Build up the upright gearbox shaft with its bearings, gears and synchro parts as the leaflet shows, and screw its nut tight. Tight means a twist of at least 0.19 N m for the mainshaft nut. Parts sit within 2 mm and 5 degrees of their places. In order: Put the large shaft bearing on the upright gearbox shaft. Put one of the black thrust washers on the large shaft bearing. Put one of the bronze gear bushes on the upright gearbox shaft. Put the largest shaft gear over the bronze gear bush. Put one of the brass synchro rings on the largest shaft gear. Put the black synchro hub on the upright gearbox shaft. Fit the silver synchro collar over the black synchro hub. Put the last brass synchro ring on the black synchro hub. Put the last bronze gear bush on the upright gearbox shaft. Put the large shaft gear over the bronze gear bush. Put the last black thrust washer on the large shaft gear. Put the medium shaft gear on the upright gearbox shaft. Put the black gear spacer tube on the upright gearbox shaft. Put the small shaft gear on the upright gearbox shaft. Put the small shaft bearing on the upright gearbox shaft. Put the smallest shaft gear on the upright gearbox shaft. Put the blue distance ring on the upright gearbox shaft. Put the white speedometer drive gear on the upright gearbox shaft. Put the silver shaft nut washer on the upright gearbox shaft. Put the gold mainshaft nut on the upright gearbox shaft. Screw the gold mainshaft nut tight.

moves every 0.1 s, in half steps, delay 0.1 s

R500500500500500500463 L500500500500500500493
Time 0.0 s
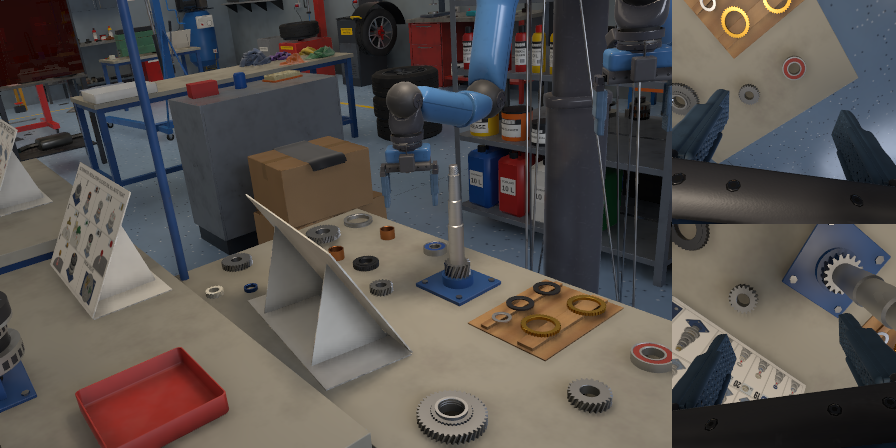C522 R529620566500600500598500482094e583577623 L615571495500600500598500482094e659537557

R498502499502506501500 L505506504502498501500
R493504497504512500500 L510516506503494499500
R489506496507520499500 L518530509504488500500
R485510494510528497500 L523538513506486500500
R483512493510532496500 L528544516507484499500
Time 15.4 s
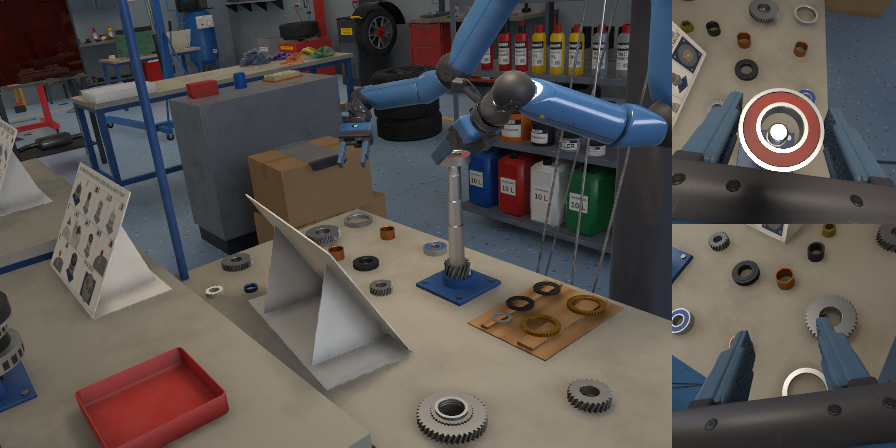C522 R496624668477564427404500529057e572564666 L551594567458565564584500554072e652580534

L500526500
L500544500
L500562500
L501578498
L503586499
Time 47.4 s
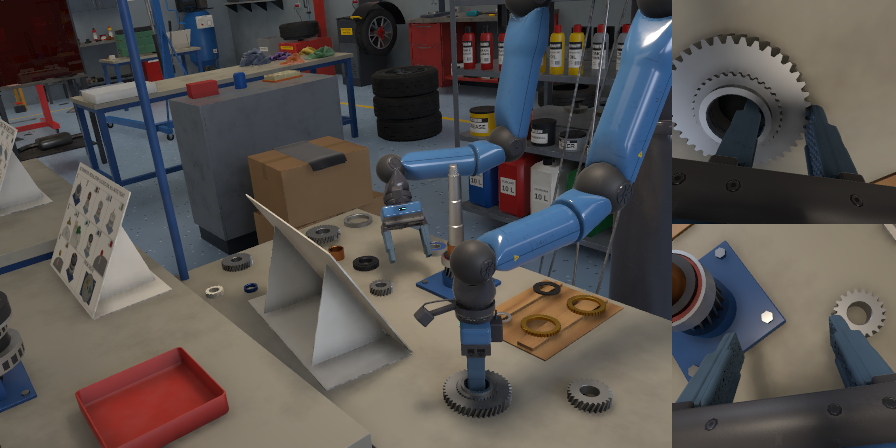C522 R527658575510578438401500484078e599609632 L545671474500600500517500599041e613602514

L539498542
L539498542
L539498542
L536498540
L532498534500500500500
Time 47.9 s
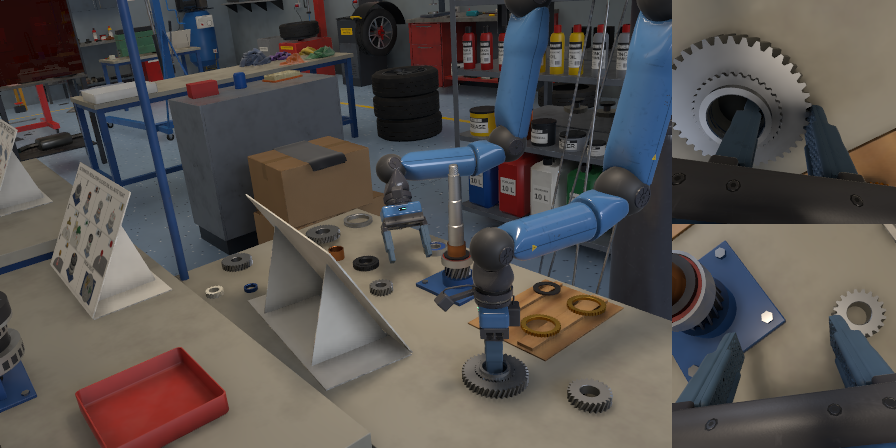C522 R527658575510578438401500484078e599609632 L555671485500600500517500599041e626607522

L528498528500500500515
L515498517
L506498507
hold
hold
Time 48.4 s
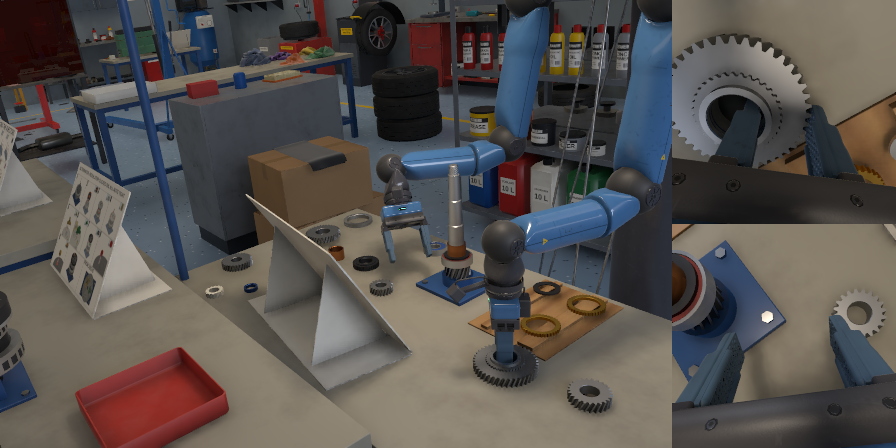C522 R527658575510578438401500484078e599609632 L560671490499600500517500599047e632609526

hold
hold
hold
R509500504 L500484500
R520498508 L500468500
R528498511 L502456501
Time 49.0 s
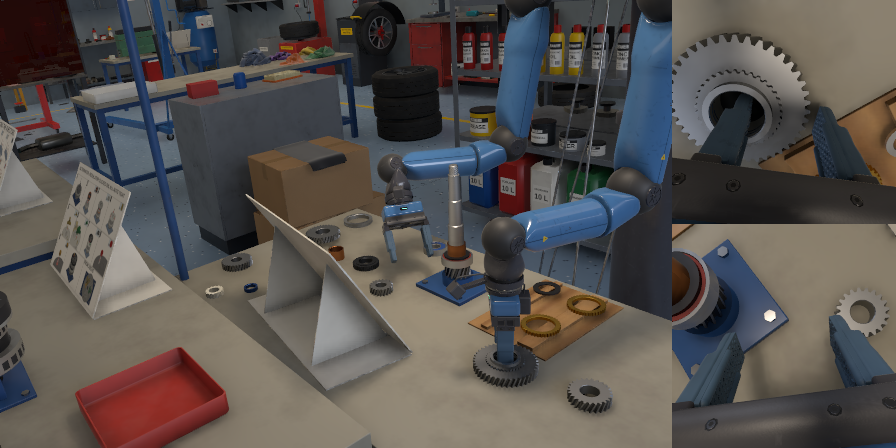C522 R529658575510578438401500484078e599609632 L560669490499600500517500599056e632609526

R534500511 L499448502500502500500
R542500514 L493440506501508503500
R545500516 L487436512501514507522
R550500516 L481438520503518510500
R552498516 L474444528504524512500
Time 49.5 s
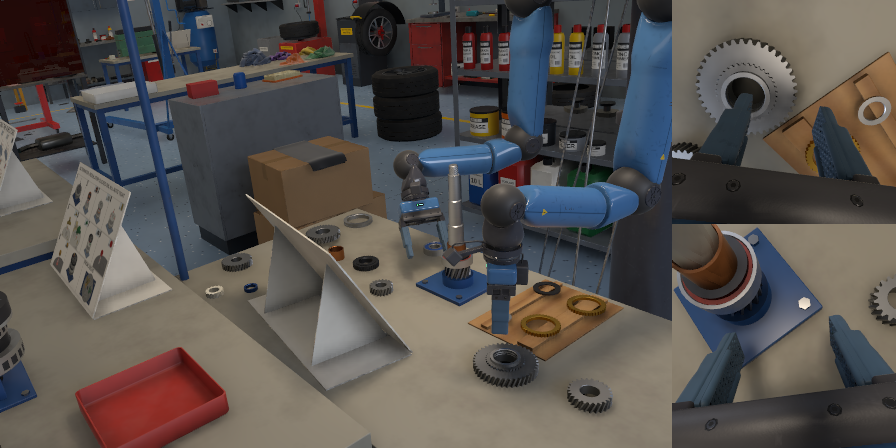C522 R539658579509578438401500485078e610610635 L558653492495600501524500597056e632609526

R551498518 L464456535505528515500
R551500518 L458470541507528516500
R552500516 L452484545509528516500
R552500516 L448496548509528516500
R552500516 L449502547509530514500
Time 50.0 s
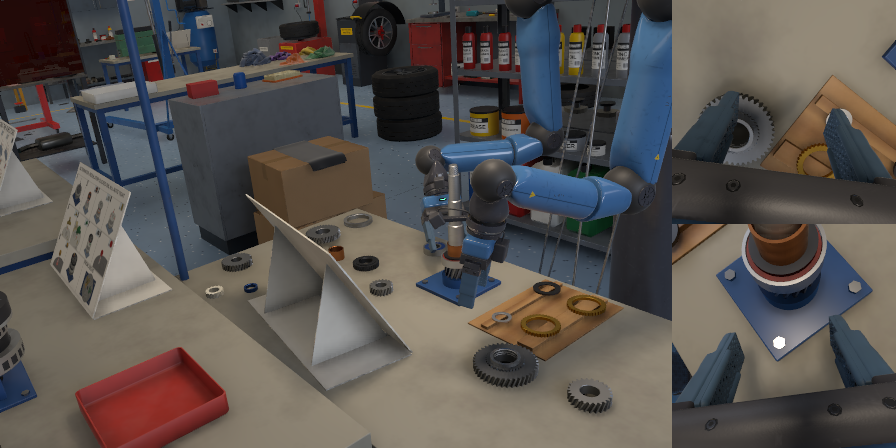C522 R552657583509578438401500485078e625610639 L549644502484598509546500589078e630609526

R551500518 L447506546508532512500
R551500518 L444508542508532512500
R550502516 L446510539509532510500
R545502516 L447510537508532507500
R542500514 L445512534506532507500
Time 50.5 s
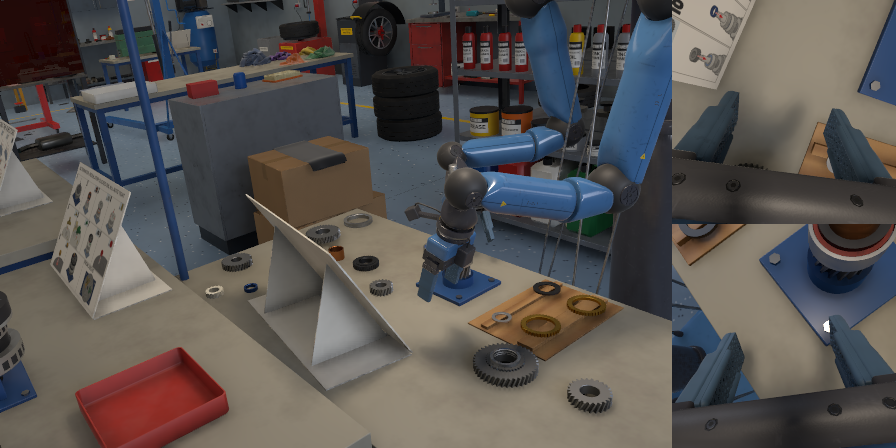C522 R568658588509578438401500485078e639606642 L533647516478595524573500568078e622607525

R536500512 L449512531506530507500
R530500510 L455510527507528505500
R523500507 L466508521505522504500
R516498504 L477506515503514503500
L489502506502508501500
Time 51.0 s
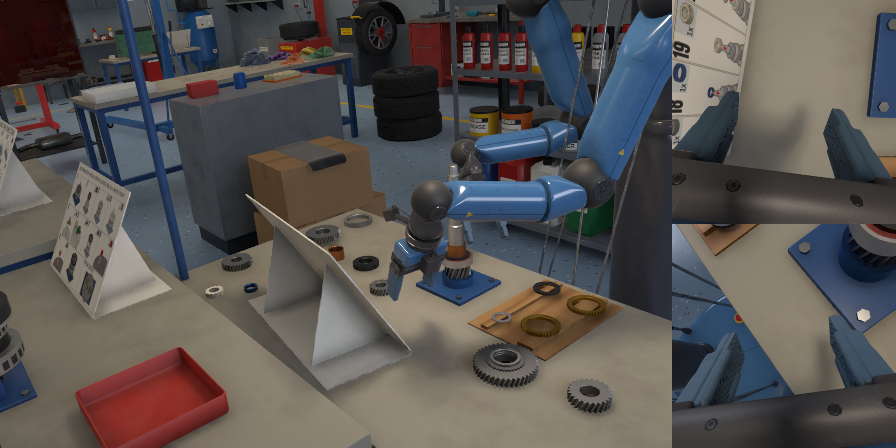C522 R576658591510578438401500485078e648603643 L521650524481592534588500548078e609602524

R502500501
hold
hold
hold
B497505507
B493514519
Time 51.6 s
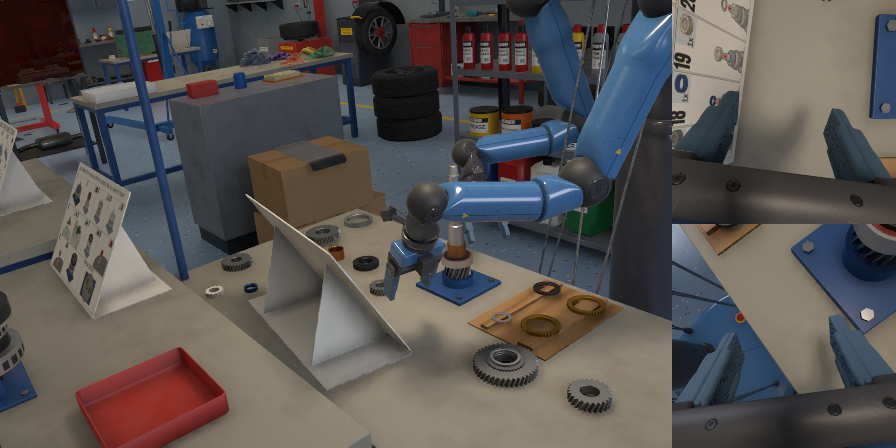C522 R577658591510578438401500484078e649602643 L520650524482592535589500546078e607601523

B488523531
L507498494 B484530541
B481536549
R505498498 B479539553
B479538553
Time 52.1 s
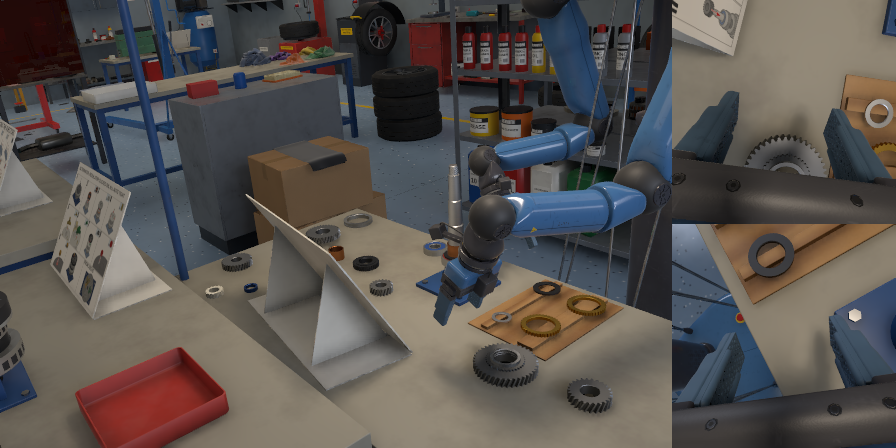C522 R591658568519578440405500470078e653603633 L544650493477592532581500558078e628601508

B481534549
B484530543
B487523533
B492514521
hold
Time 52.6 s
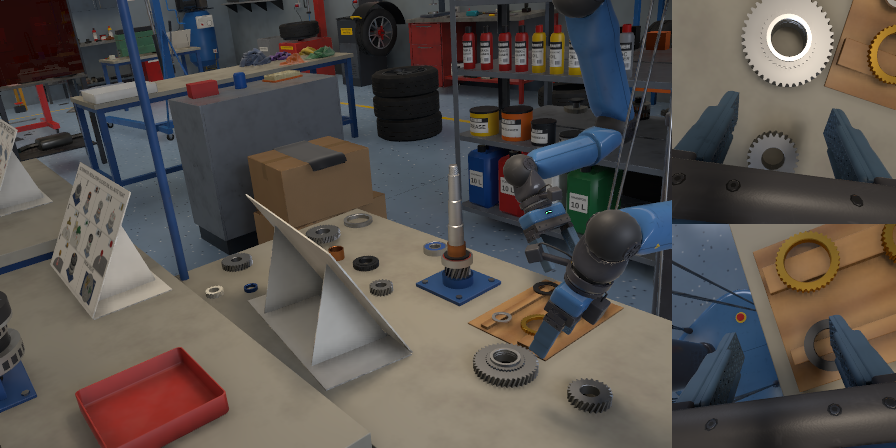C522 R610657547528578444411500455078e662602620 L576650466472592528571500571078e658601493

hold
hold
hold
hold
hold
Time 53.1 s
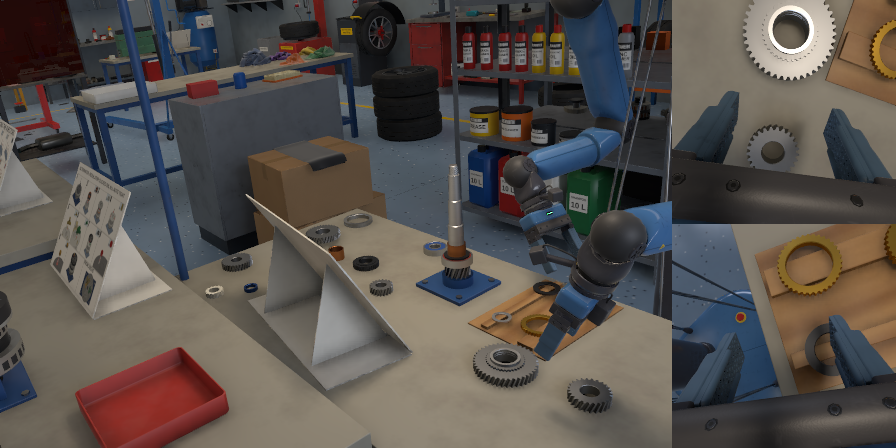C522 R609658547529578444411500454078e662602619 L576650465472592527570500571078e660601492

hold
hold
hold
R482496486504498501500 L495502502502504501500
R465492469506496502500 L490504503503506503500
